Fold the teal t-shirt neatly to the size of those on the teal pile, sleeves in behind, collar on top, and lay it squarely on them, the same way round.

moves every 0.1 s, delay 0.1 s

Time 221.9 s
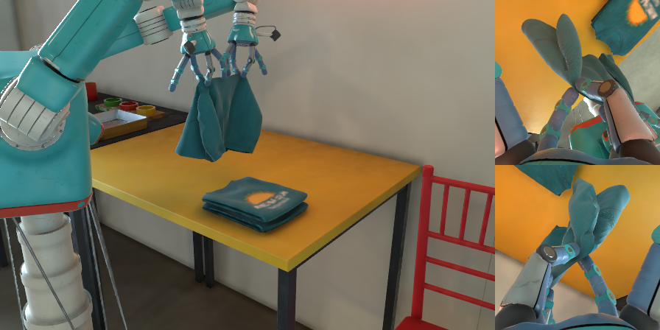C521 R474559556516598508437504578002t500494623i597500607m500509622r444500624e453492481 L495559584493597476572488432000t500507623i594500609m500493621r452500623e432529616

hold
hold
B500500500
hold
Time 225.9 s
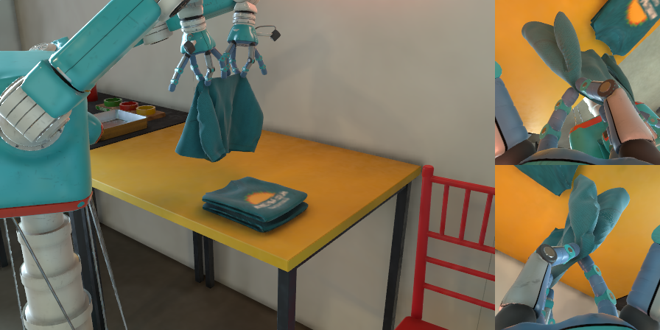C521 R474559556516598508437504578002t500494623i597500607m500509622r444500624e465503479 L495559584494597476572488432000t500507623i594500609m500493621r452500623e432529616

Re520528502 L499498500
R499498500e518530504
Re516530505
R500498499e515531506
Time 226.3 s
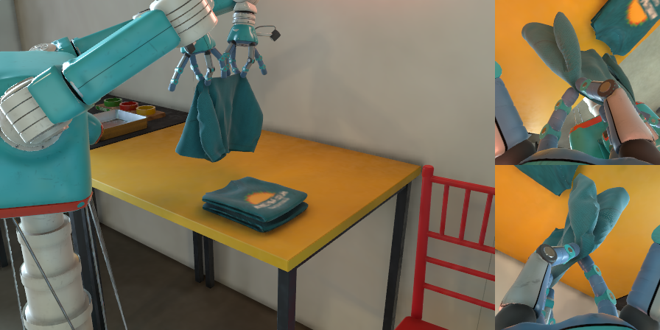C521 R474559556516598508437503578002t500494623i597500607m500509622r444500624e471513480 L495559584494597476572488432000t500507623i594500609m500493621r452500623e432529616

R500501499e513530506 L500500499
R503508499e509522503 L503508499499500499500
R504514499500500499500 L505514499
R505515499 L506516499499500499500
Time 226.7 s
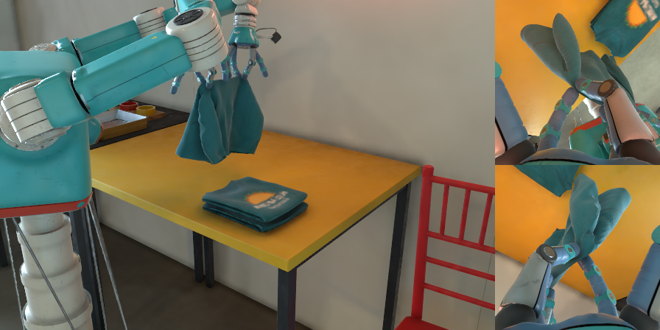C521 R475562556516598508437504578002t500494623i597500607m500509622r444500624e476524482 L496562584494597475572487432000t500507623i594500609m500493621r452500623e432530616

R506516498499501499500 L506516498499500498500
R506516498 L506516498499500498500
R504516500 L504515500499500498500
R498513502 L498514502
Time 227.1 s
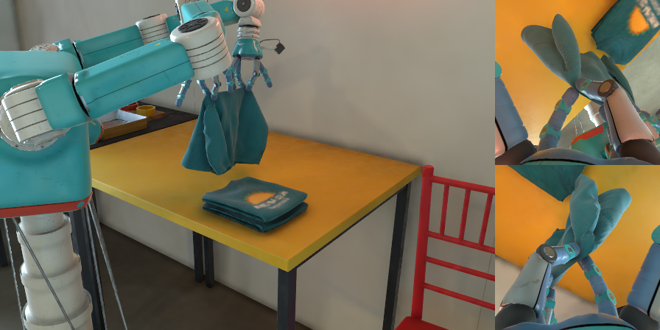C521 R478570556517598507438505578002t500494623i597500607m500509622r444500624e478529481 L499570583496596473572484432000t500507623i594500609m500493621r452500623e433535617

R493512504 L493512504500500500500
R490511506 L490511506
R490511506 L491511506501500501500
R490511506 L491511506
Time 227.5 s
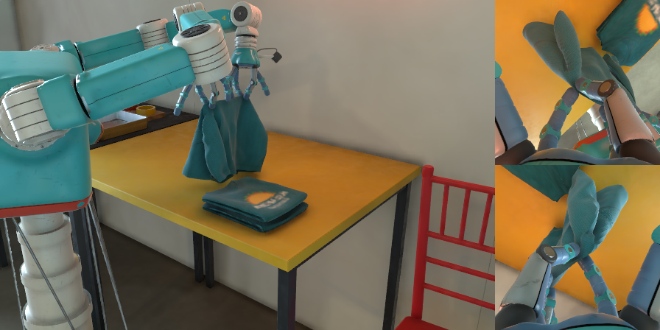C521 R475576558517598507438505578002t500494623i597500607m500509622r444500624e479531484 L496576586496596474572484432000t500507623i594500609m500493621r452500623e431538624

R490511506 L490510507
R488509508501500501500 L487508508501500501500
R485506509 L486506510
R485505509501500501500 L485505510501500501500
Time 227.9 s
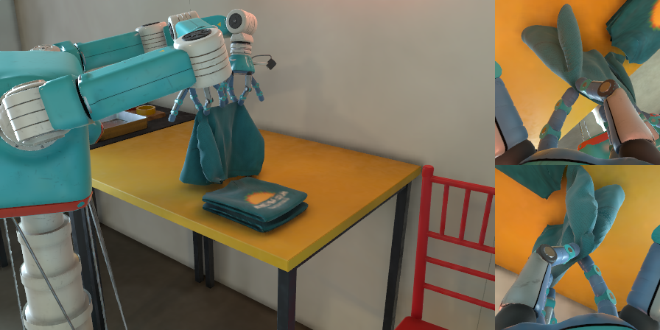C521 R470580562516598508438504579002t500494623i597500607m500509622r444500624e478533487 L492580589495597475572486432000t500507623i594500609m500493621r452500623e428541631

R484505510502499501500 L485505510501500501500
R485506510 L485505510501500502500
R485506509501500501500 L485505510501501502500
R485505509501500501500 L485506510502501501500
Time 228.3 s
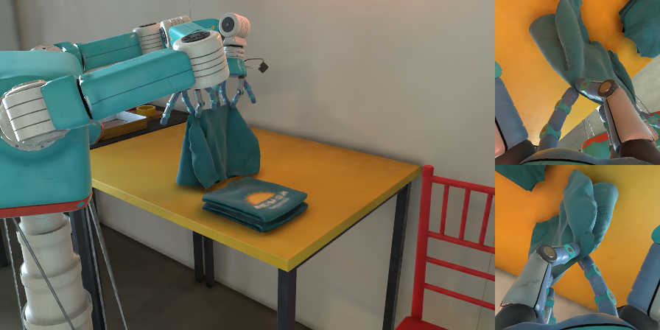C521 R465583566515598510437502578002t500494623i597500607m500509622r444500624e477534491 L486583593493597476572488431000t500507623i594500609m500493621r452500623e425542636

R485506510502500501500 L485506509502500501500
R485509509 L485509509
R485512509501500501500 L486512509501500501500
R486512509 L486513510
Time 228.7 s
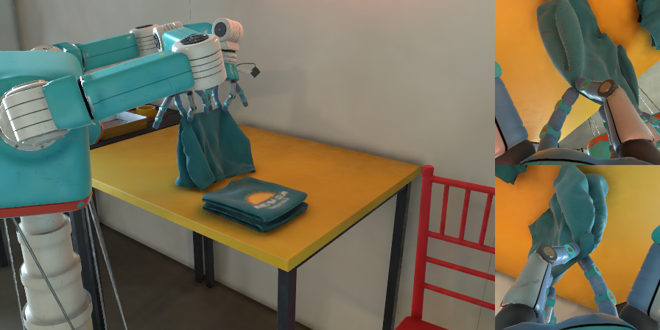C521 R459587570514598512438500578002t500494623i597500607m500509622r444500624e476536495 L480587598492597478572491431000t500507623i594500609m500493621r452500623e421543642

R486512509501500501500 L486512509501500501500
R486512509501500501500 L486512509
R486513509501500501500 L486512509501500501500
R486513509502499501500 L486512510
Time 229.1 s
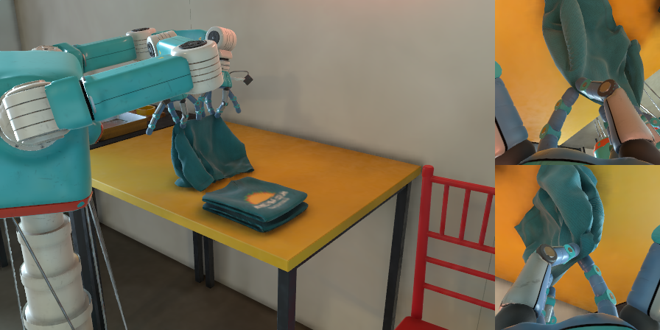C521 R453593575512598513438498578002t500494623i597500607m500509622r444500624e474540501 L474593603490597480572493431000t500507623i594500609m500493621r452500623e416547649

R486512509 L486512509501501501500
R485512509501500501500e495518511 L486512509501501502500e496503505
R486513509501500501500e496539512 L487512509e491505508
R488514508501500501500e495542511 L487514509501500501500
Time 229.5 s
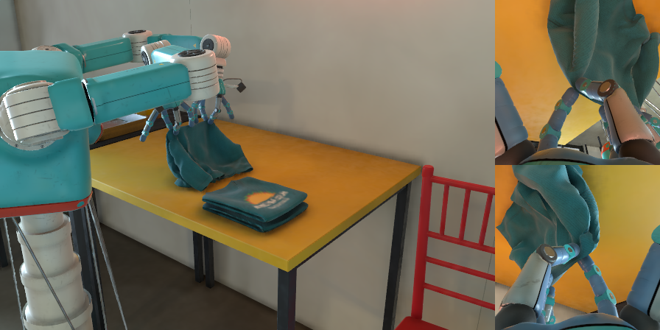C521 R447599579511598515437495578002t500494623i597500607m500509622r444500624e472549506 L469599607488597481571495430000t500507623i594500609m500493621r452500623e412549653

R489515507501500501500e493536510 L488515508501500501500
R489514507502500501500e493528507 L488514508501500501500
R488515507502500501500e492526507 L488515507501500501500
R488514508e492521506 L489514508502500501500
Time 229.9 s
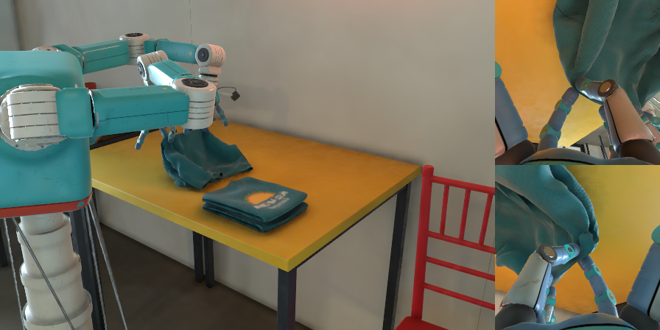C521 R443606583509598517437492577002t500494623i597500607m500509622r444500624e469563510 L464606611487598482571497430000t500507623i594500609m500493621r452500623e408551656

R488515507501500501500e491519507 L488515508
R488515507501500501500e491518506 L488515507501500501500
R489515507502500501500e491518506 L488515507501500502500
R490514506e491518505 L490513506
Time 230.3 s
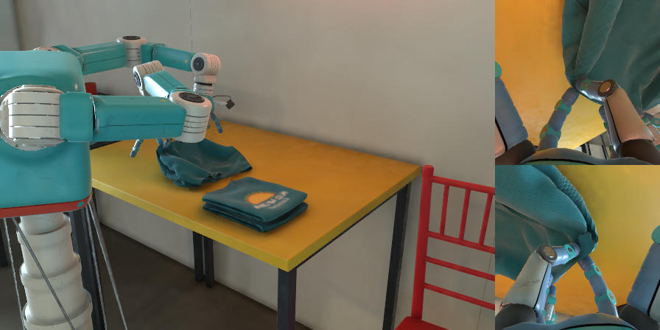C521 R438613587508598519437490577002t500494623i597500607m500509622r444500624e465571512 L459613614485598484571500430000t500507623i594500609m500493621r452500623e405554659

R492513505 L492512506
R492512505 L492512505
R492512505501500501500 L492512505
R492511505 L492512505
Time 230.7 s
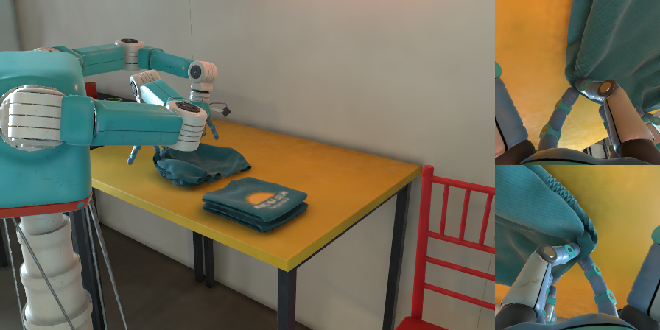C521 R435619589507598520437489577002t500494623i597500607m500509622r444500624e462575514 L456619617484597484571500430000t500507623i594500609m500493621r452500623e402556661

R492512504 L492512505
R492512504 L492512505
R492510504 L493510504
R496506502 L496505502
